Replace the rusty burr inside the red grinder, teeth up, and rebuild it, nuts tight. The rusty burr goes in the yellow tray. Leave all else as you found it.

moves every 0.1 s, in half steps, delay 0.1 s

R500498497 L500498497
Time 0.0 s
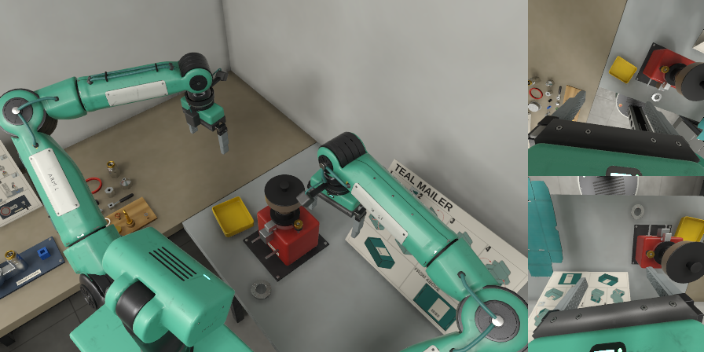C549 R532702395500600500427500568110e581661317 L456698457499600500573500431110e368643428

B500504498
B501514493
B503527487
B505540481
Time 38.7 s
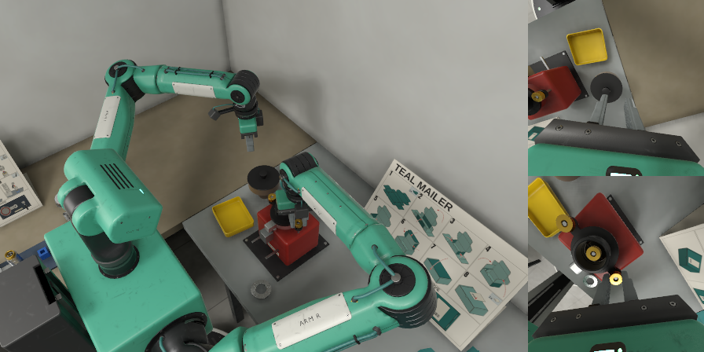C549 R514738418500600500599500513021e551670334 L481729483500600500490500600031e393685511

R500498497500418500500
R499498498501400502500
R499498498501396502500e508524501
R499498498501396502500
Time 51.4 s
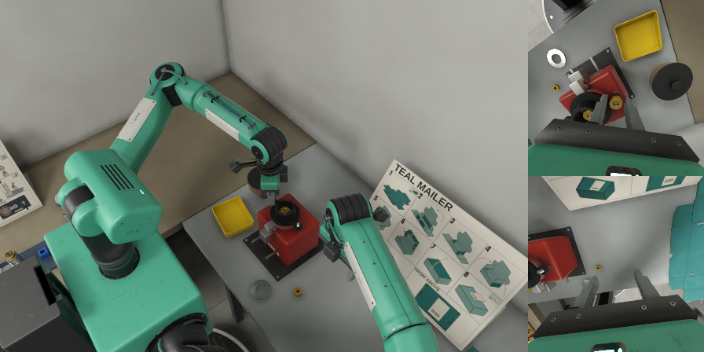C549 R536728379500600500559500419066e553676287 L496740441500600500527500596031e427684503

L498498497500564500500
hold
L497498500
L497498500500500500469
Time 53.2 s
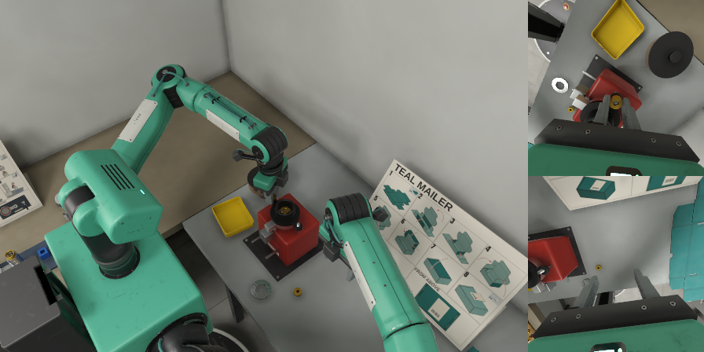C549 R536728379500600500559500419066e553676288 L496740441500600500532500595022e427683503

L497498500500390500500
R497498500 L497498500500388500500e499482496
L497498500500390500500
L497498500500392500500e498480494
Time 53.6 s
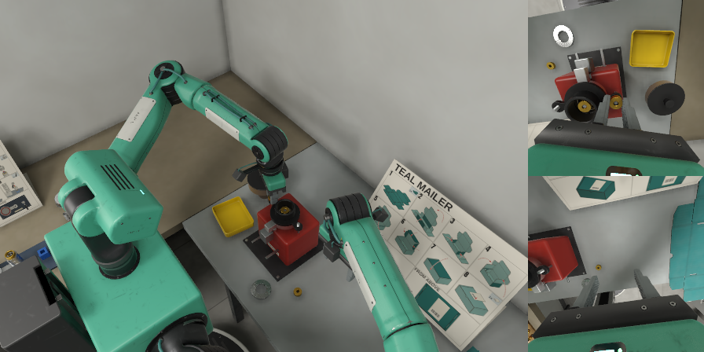C549 R536728379500600500559500419066e553676288 L496740441500600500461500592022e427680502

L497498500500390500500
L497498500500388500500e498478494
L497498500500390500500
L497498500500390500500e498474491
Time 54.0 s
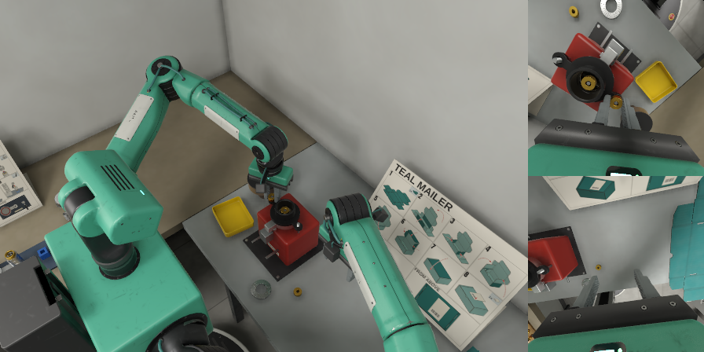C549 R536728379500600500559500419066e553676288 L496740441500600500406500534021e426676501

L497498500500388500500
L497498500500390500500
L497498500500390500500e500476490
L497498500500390500500
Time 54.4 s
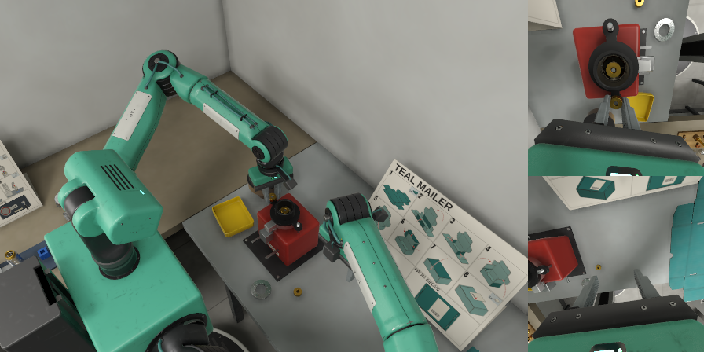C549 R536728379500600500559500419066e553676288 L496740441500600500416500445021e425669499

L497498500500390500500e499474488
L497498500500390500500
L497498500500388500500e499472486
L497498500500390500500
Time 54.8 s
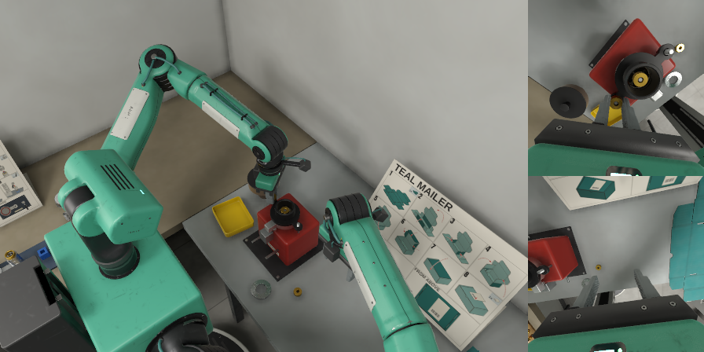C549 R536728379500600500559500419066e553676288 L496740441500600500474500404021e425664497

L496498498500390500500e500470483
L496498498500390500500
L496498498500390500500e500466480
L498498497500390500500
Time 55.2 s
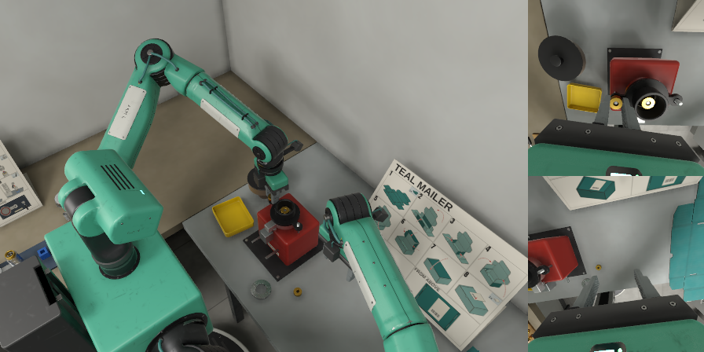C549 R536728379500600500559500419066e553676288 L496740441500600500562500421021e424656492

L498498497500390500500e501466477
L498498497499390498500
L498498497500390500500e500462470
L498498497500390500500
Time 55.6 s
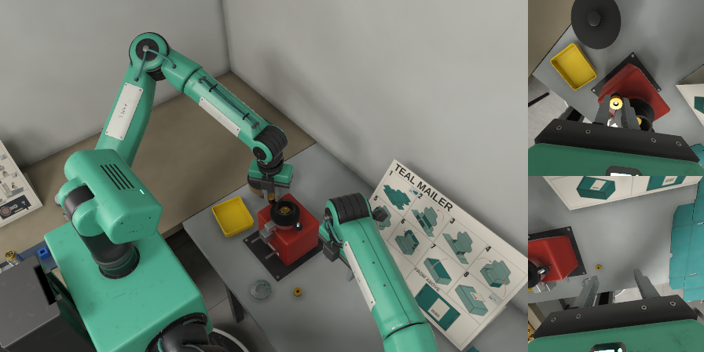C549 R535728379500600500559500419066e553676288 L496740441500600500598500482021e424650488

L498498497500398500510
R499498498 L498498497502438499500
L499496498502478499500
hold
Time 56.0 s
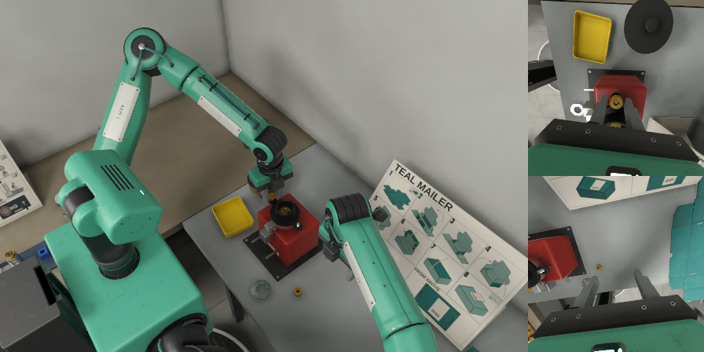C549 R536728379500600500559500419066e553676288 L496740440500600500588500548031e424643482

L498498501499508498500
L498500501500546500500e502516516
L496500501500588500500
L497500500500606500500e504540532
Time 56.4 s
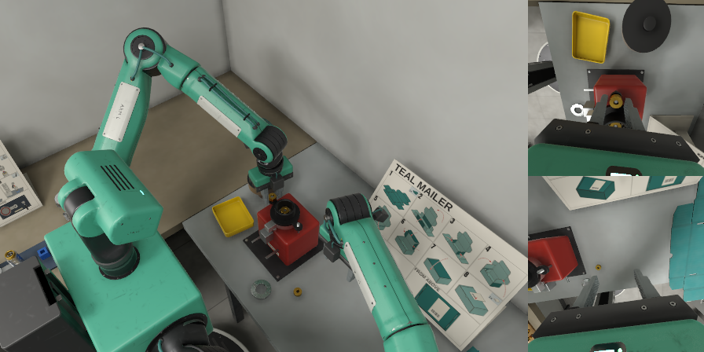C549 R536728379500600500559500419066e553676288 L496740440500600500596500528031e424646485

L497498500500608500500
L497498500500610500500e505540526
L497500500500610500500
L497498500500610500500e507538522
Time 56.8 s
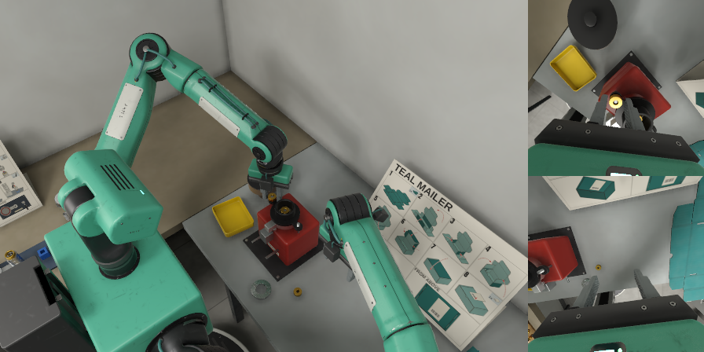C549 R536728379500600500559500419066e553676288 L496740440500600500591500458031e424652490

L498498501502610499500
L497498500502610499500e506534518
L497500500501610502500
L497500500501610502500e507532512
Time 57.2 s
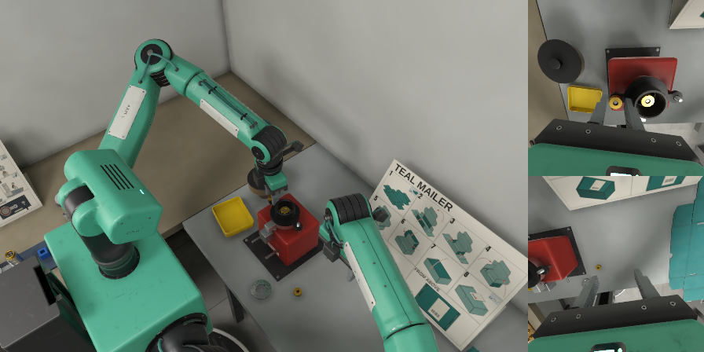C549 R536728379500600500559500419066e553675288 L496740440500600500521500402031e424662496

L497500500500610500500
L497498500500612500500e504530512
L498498501500610500500
L497498500500610500500e507526510
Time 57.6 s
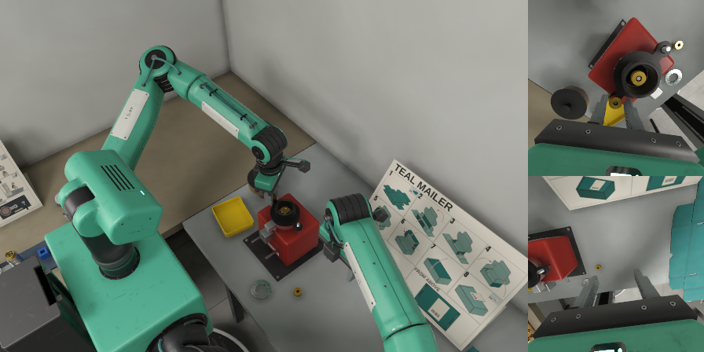C549 R536728379500600500559500419066e553676288 L496740440500600500451500413031e425667498

L497500500502610499500
L497500500502610499500e506526508
L497500500500610500500
L497498500500610500500e505524506
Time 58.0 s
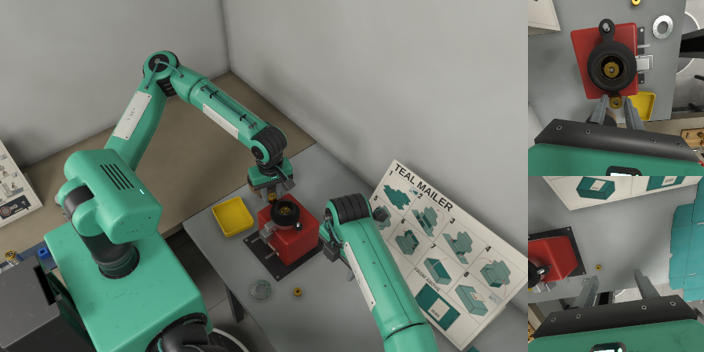C549 R536728379500600500559500419066e553676288 L496740440500600500403500477031e425672500

L497498500500610500500
L497498500502610499500e505520504
L497498500502610499500
L499498498500612500500
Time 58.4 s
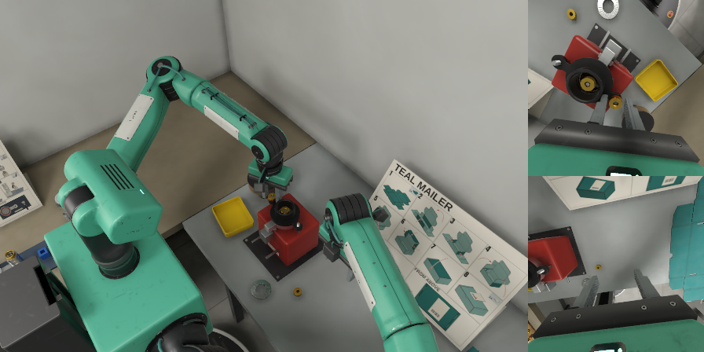C549 R536728379500600500559500419066e553676288 L496740441500600500417500556031e426677502

L498498501500610500500e505522504
L498500501500610500500
L497500500500610500500e504516502
L496500498500610500500
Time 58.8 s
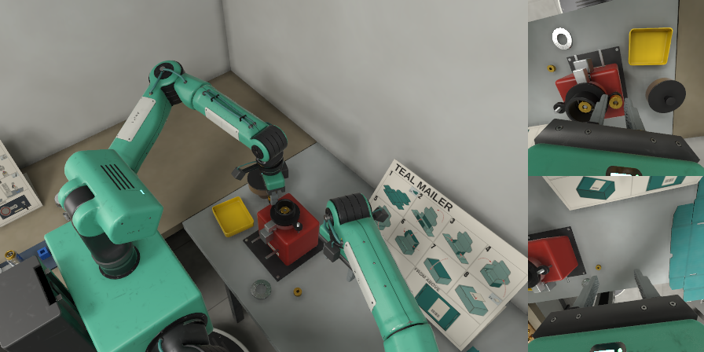C549 R536728379500600500559500419066e553676288 L496740441500600500496500600031e427683503

L499498498502604499500
L497498500500564500500
L497498500500522500500
hold
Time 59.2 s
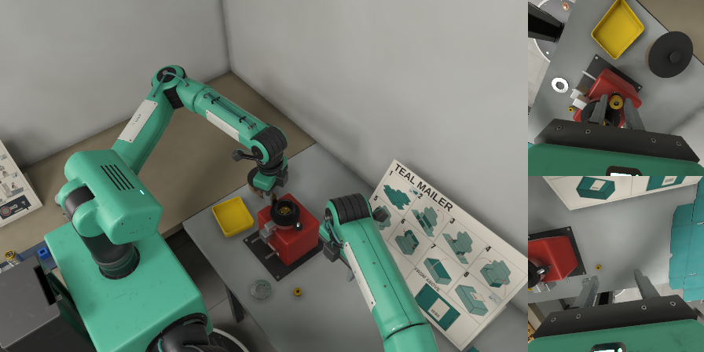C549 R536728379500600500559500419066e553676288 L496740441500600500553500585031e427686503

L497498500500500500469
hold
hold
hold
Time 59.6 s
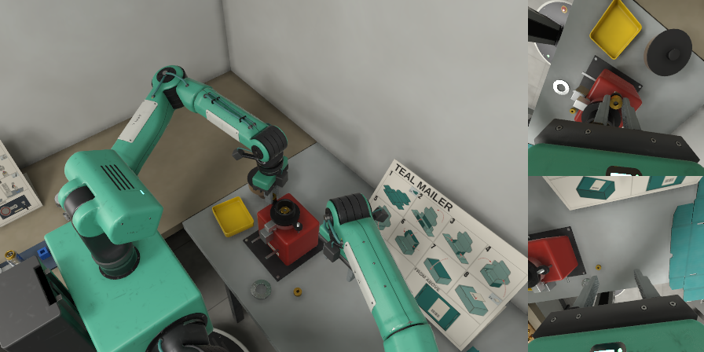C549 R536728379500600500559500419066e553676288 L496740441500600500553500585021e427686503

hold
hold
L499498498500454500500e500488497
L499498498500408500500
L499498498500390500500e498480497
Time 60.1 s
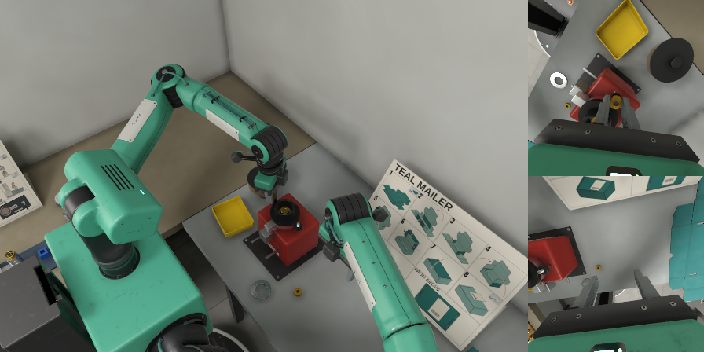C549 R535728379500600500559500419066e553676288 L496740441500600500522500598021e427684503

L499498498500390500500
L499498498500390500500e498482497
L497498500499390498500
L497498500500390500500e496478495
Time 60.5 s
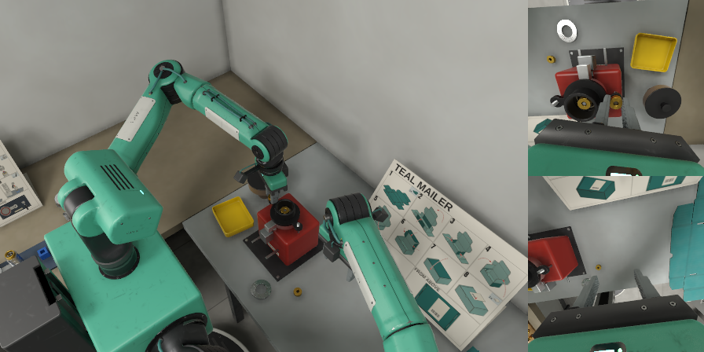C549 R536728379500600500559500419066e553676288 L496740441500600500453500588021e427680502

L497498500500390500500
L497498500500388500500
L497498500500390500500e500478493
L497498500500388500500
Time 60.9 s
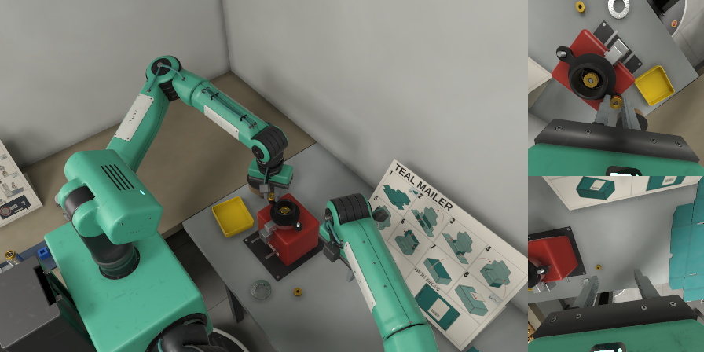C549 R536728379500600500559500419066e553676288 L496740440500600500401500515021e426675501

L497498500500388500500e498476491
L497498500500390500500
L497498500500390500500e498476491
L497498500499390498500
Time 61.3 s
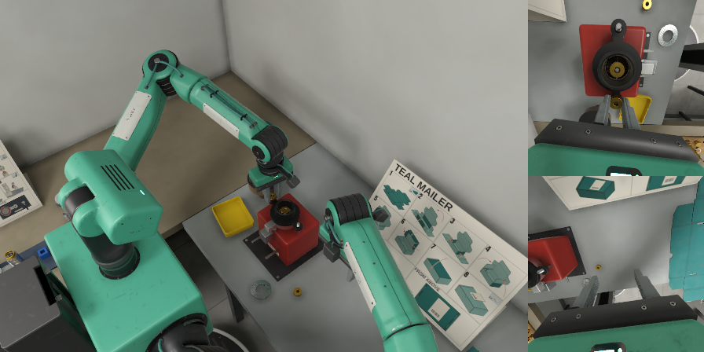C549 R536728379500600500559500419066e553676288 L496740441500600500423500437021e425669499

L497498500500390500500e499474488
L497498500500390500500
L497498500500390500500e498472487
L496498498500390500500
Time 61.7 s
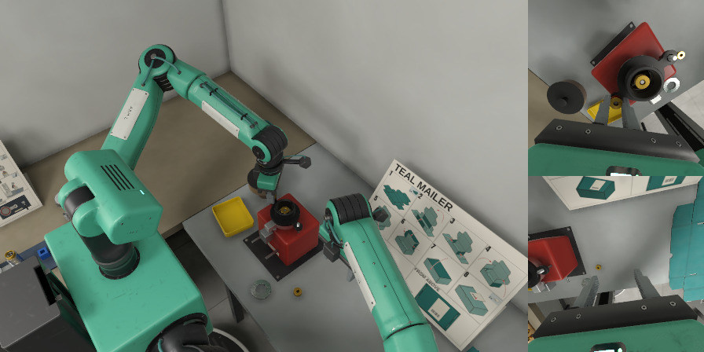C549 R536728379500600500559500419066e553676288 L496740441500600500494500400021e425663496

L496498498500390500500e500468483
L496498498500390500500
L496498498500390500500
L496498498499392498500e500468480
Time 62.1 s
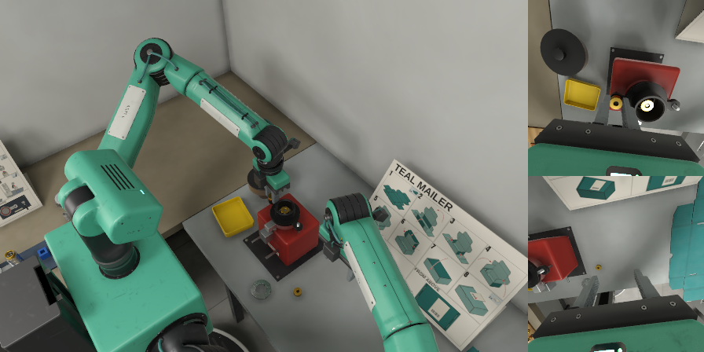C549 R536728379500600500559500419066e553676288 L496740441500600500562500422021e424658493

L498498497499390498500
L498498497500390500500e503464473
L498498497499390498500
L498498497499390498500e502464469
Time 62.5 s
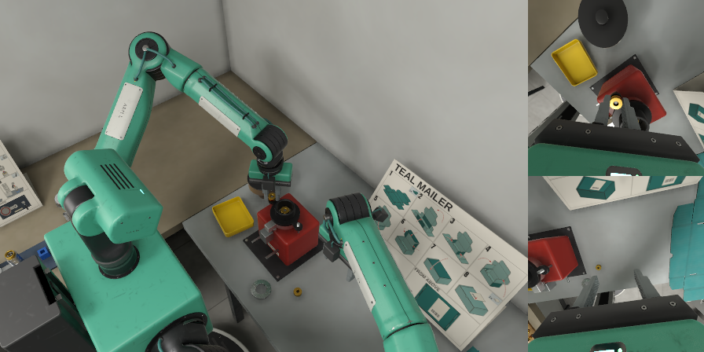C549 R536728379500600500559500419066e553676288 L496740441500600500600500503021e424648487

L498498497500398500510
L498498497500436500500
hold
L498498501499496498500
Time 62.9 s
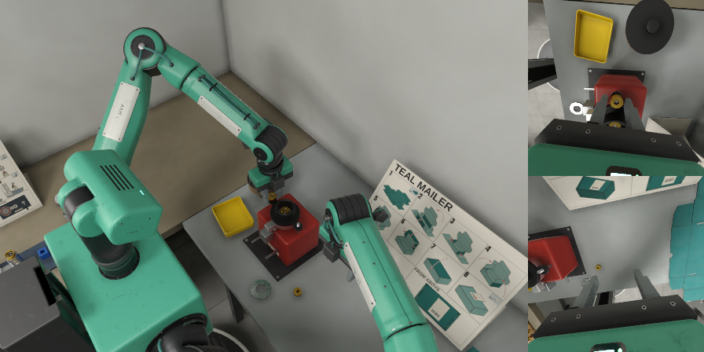C549 R536728378500600500559500419066e553676288 L496739440499600500587501550031e424643483

L498498501499508498500
L497498500502546499500e502516513
L497498500502586499500
L497500500500606500500e505540531
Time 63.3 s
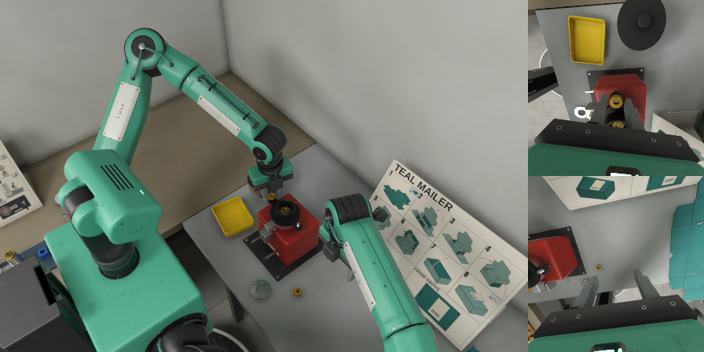C549 R536728379500600500559500419066e553676288 L496739440500600500596500529031e424645484

L497500502501610502500
L498498501501608502500
L497498500500608500500e505540524
L497500500500610500500
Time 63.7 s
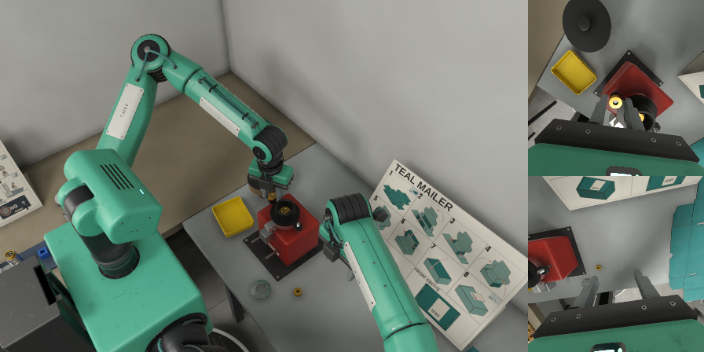C549 R536728379500600500559500419066e553675288 L496739440500600500586500450031e424653491

L497500500500610500500e504534519
L497498500500610500500
L497498500500610500500e505532516
L497500500500608500500
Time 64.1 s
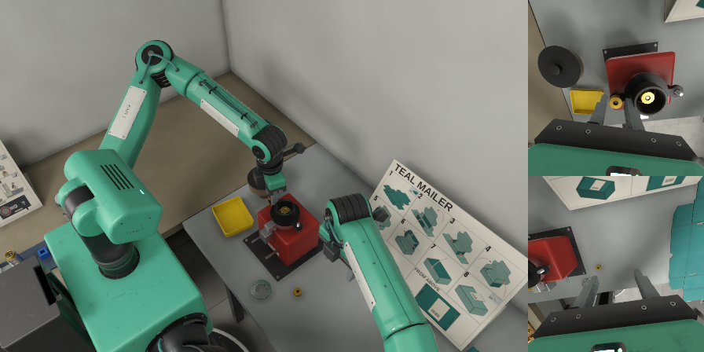C549 R536728379500600500559500419066e553676288 L496739440500600500511500401031e424662496

L497500500502608499500e505530511
L497498500502610499500
L497498500500604500500e504524509
L497498500500564500500
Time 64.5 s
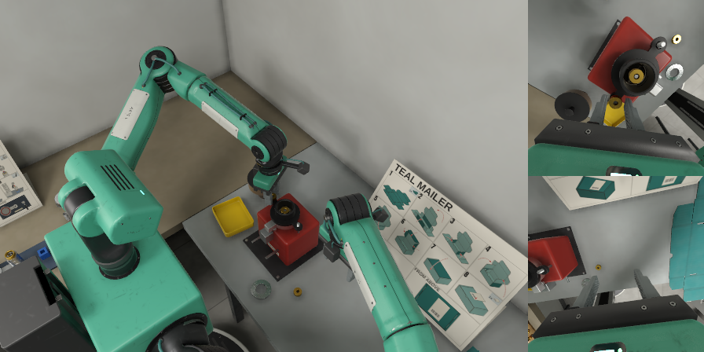C549 R536728379500600500559500419066e553676288 L496739440500600500436500423031e425668498

L497498500500522500500
hold
L499500498500500500469
hold
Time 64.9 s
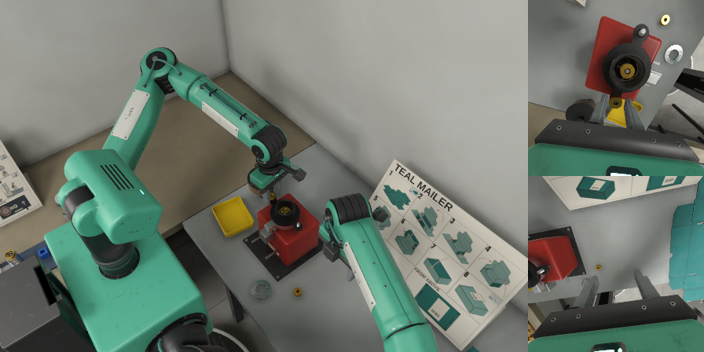C549 R536728379500600500559500419066e553676288 L496739441500600500429500430023e425668499

hold
hold
L497498500500492500500
L497498500500454500500
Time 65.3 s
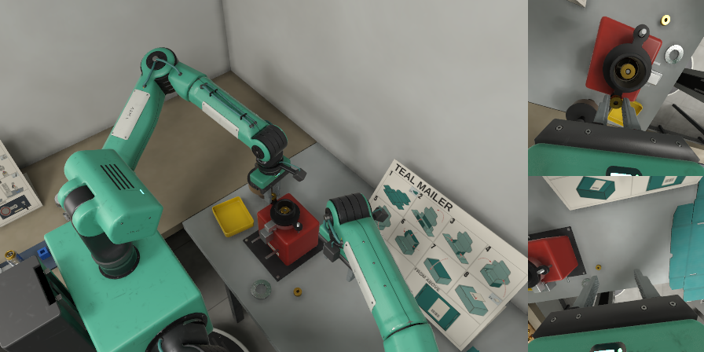C549 R536728379500600500559500419066e553676288 L496739441500600500430500428022e425668499

L497498500500412500500
L497498500500394500500e501474487
L497498500500392500500
L499498498500390500500e501470484
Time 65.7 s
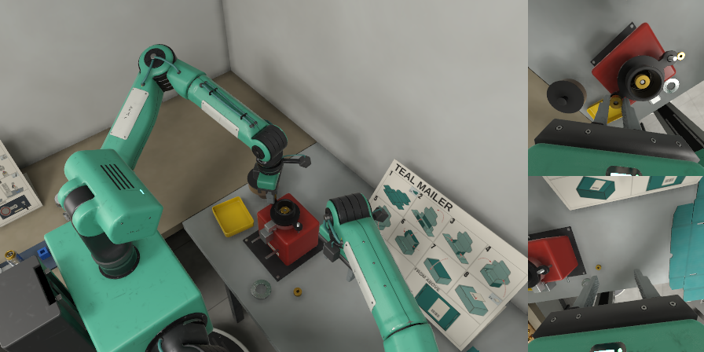C549 R536728379500600500559500419066e553676288 L496739441500600500495500400022e424663496

L499498498500390500500
L499498498500390500500e500470483
L499498498499390498500
L499498498499390498500e499466478
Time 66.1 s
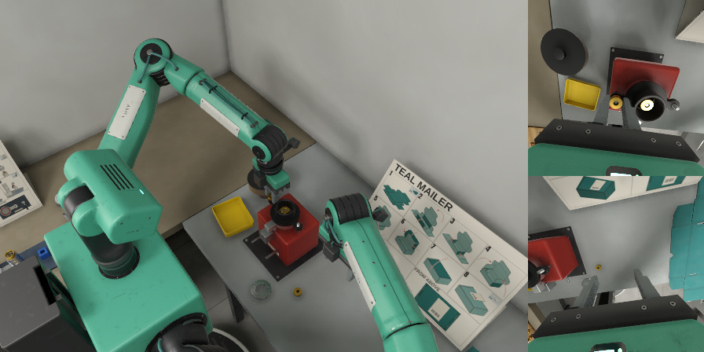C549 R535728379500600500559500419066e553676288 L496739441500600500562500422022e424658494

L499498498499390498500
L498498497499392498500e499466476
L498498497499390498500
L498498497499390498500e500464470
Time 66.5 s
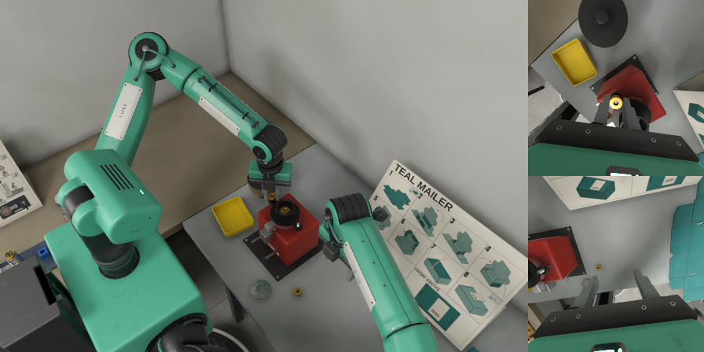C549 R536728379500600500559500419066e553676288 L496739441500600500600500503022e424649487

L499498498499398498500
L499492498500436500500
L499486498500476500500
L499488498
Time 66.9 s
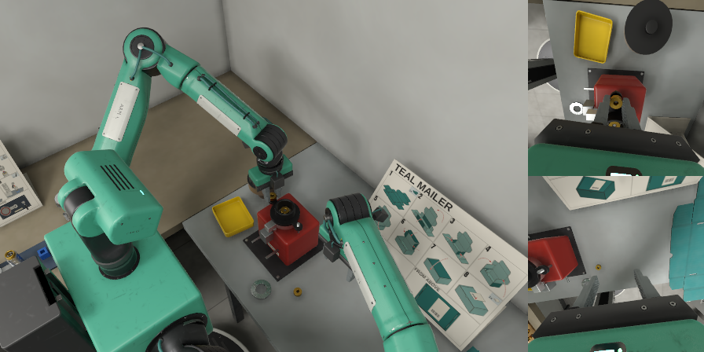C549 R536728379500600500559500419066e553676288 L496738441500600500587500550022e423644483

hold
hold
hold
R490496510 L495488496500502500500
R483492525 L488478494500506500500
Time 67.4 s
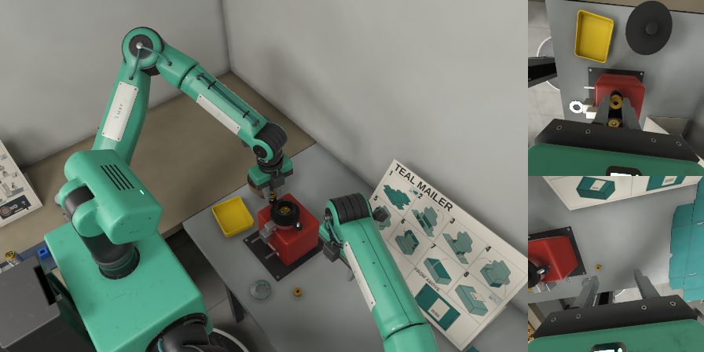C549 R536728379500600500559500419066e553676288 L496738441500600500587500550022e423643483

R470490547 L467480482500514500500
R456492569 L444490467500524500500e476488501
R447494583e504472596 L427508454500530500500e478490501
R447498586e499474600 L421524449500534500500e486498505
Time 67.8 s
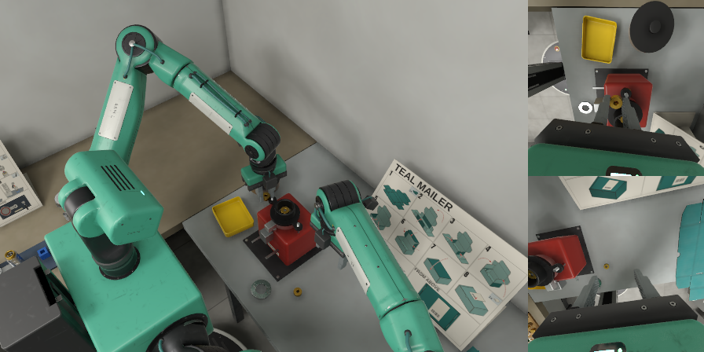C549 R528726391500600500559500419066e554671304 L488735435500600501593500538022e417640483

R447504586e496482602 L425544451500536500500e503508508
R447508586e491488603 L431562456498536501500e519514506
R448510588 L443576463498536501500
R448512585 L453584470500536500500
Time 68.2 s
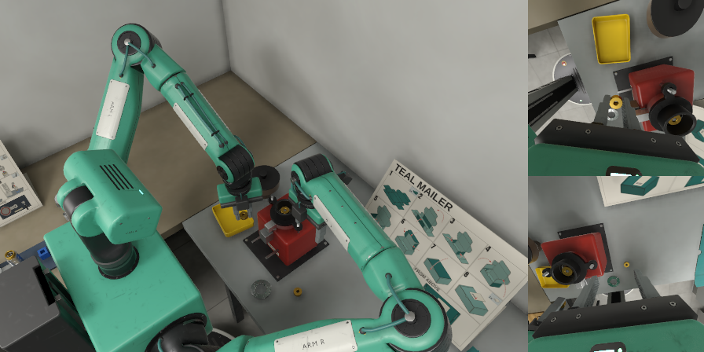C549 R517727410500600499559499419066e552667327 L472746425500600500599500512022e421642483

R450514581 L465592476500536500500
R454514573 L474596482500536500500
R466512552 L482594489500534500500e573548491
R480510530 L488586491500530500500e564564505
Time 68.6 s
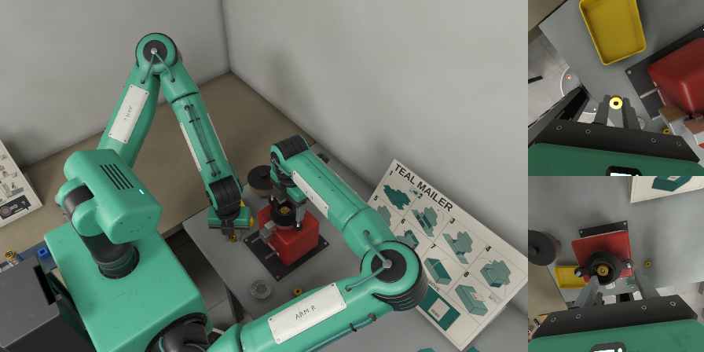C549 R508730425500600499559499419066e548667342 L466763421500600500599500488022e432649483

R491504512 L495566494500522500500e541578525
L499542498500512500500e518572531
L497526500e507556527
L497520500e505542521
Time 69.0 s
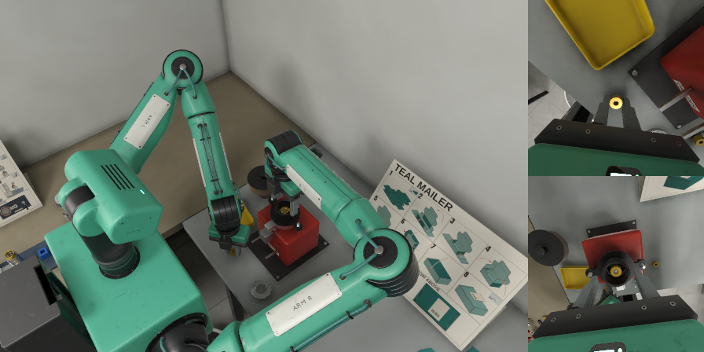C549 R505732430500600500559500419066e546668347 L465779420499600500596501471022e442666487

L499510498e503524510
R499500498
hold
hold
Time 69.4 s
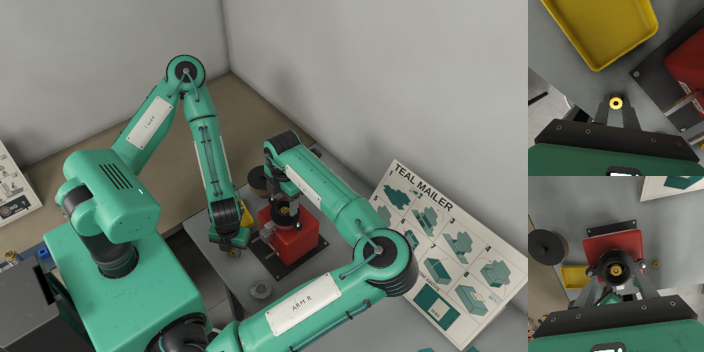C549 R505732429500600500559500419066e546668347 L464780420500600500596500471022e442668489

hold
hold
R500498497
hold
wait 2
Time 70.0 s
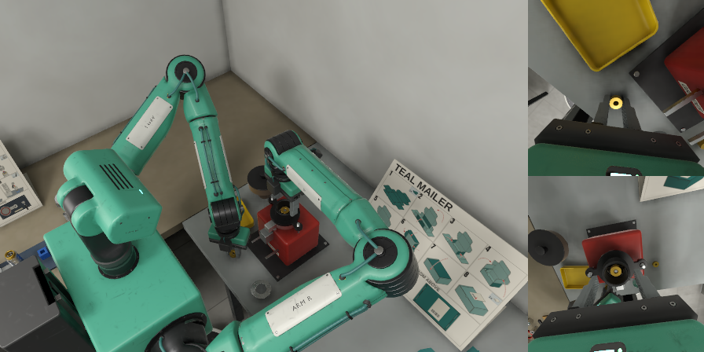C549 R505732429500600500559500419066e547668347 L464780420499600500596500471022e442668489

R499522498502502499500 L499502498
R499544498 L499498498
R499538498
R498514497
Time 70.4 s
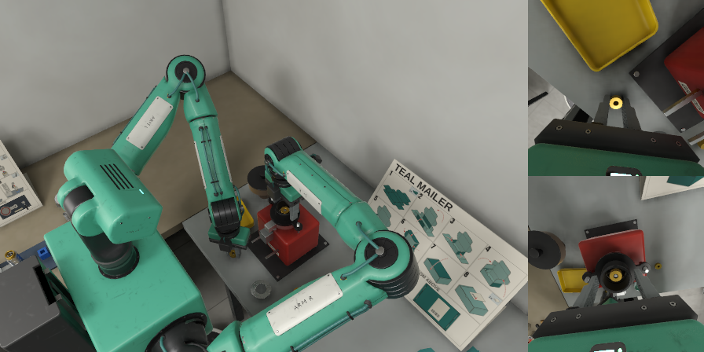C549 R505738429500600500558500419066e547670347 L464780420499600500596500471022e442668489

R498502497 L499498498
hold
R499498498500500500460 L499498498500500500510
R499498498500500500460 L499498498500500500508
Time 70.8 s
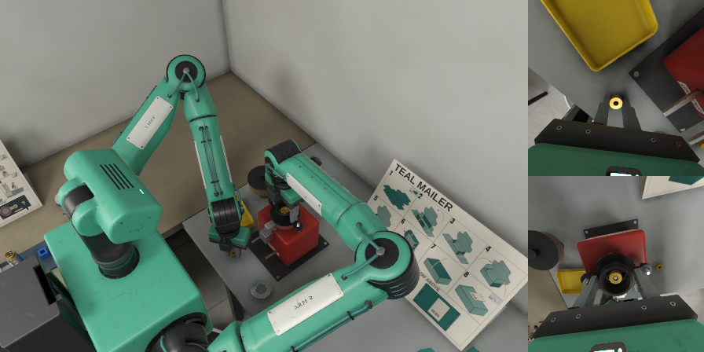C549 R505739429500600500558500419066e548671348 L464780420500600500596500471022e442668489

R499500498500500500460
R499500498500500500490
R499496498500500500490 L499498498
R499486498500500500490 L499486498
R499470498 L499470498
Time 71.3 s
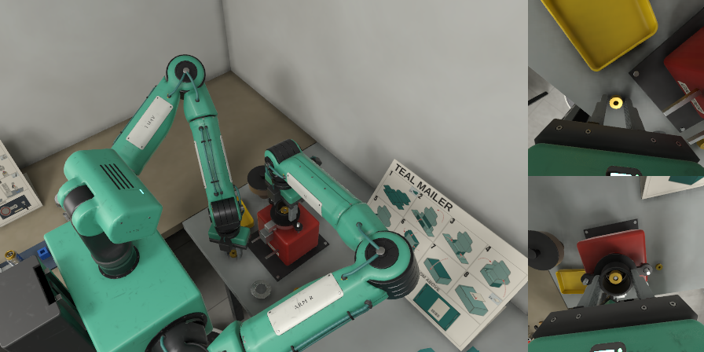C549 R505739429500600500558500419055e547671347 L464780420499600500596501471030e441667489

R502450493 L499444498
R511438487 L499420498
R534446472 L503404498502502499500e442444503
R557464456e517494438 L510400500500502500540e440448499
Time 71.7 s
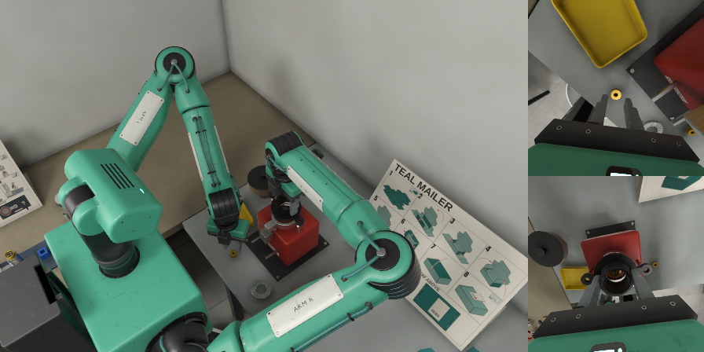C549 R506730428500600500558500419055e547667345 L465769420500600500596500471030e435660489

R573490444e523508426 L520402503500502500540
R578512440e526520424 L531404505500502500540
R578532440e527532428 L545410507500502500530
R574546446e523536433 L558418512500502500500
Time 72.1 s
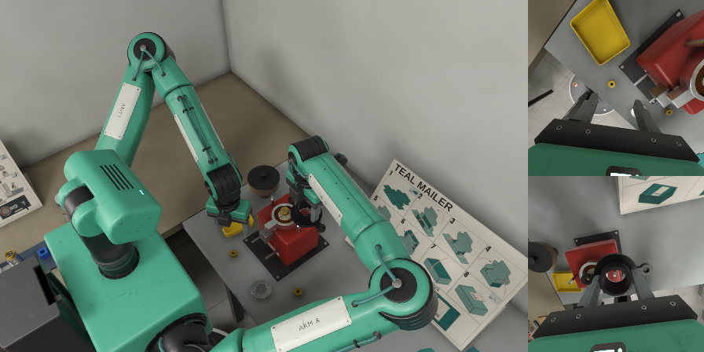C549 R523728416500600501558500419055e553670326 L470745421500600500595500469084e421649489

R568560450500500500500e521542440 L572436514
R558566455e518544450 L582454517501502502500
R550574461e515544459 L591476520500504500500
R542584466e513546471 L593498519
